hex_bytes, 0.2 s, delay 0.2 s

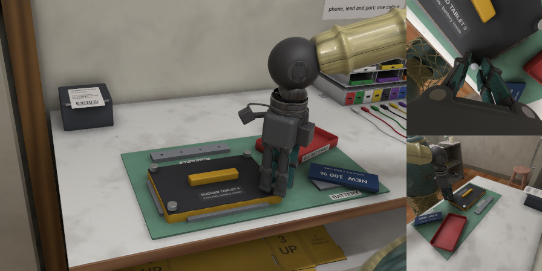R 162 462 693, 0 100 0, 53 0 85, 24. Camera 513, 2 47 88, 100 -5 0

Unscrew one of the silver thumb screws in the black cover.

8058027F77EA7FED4CC97
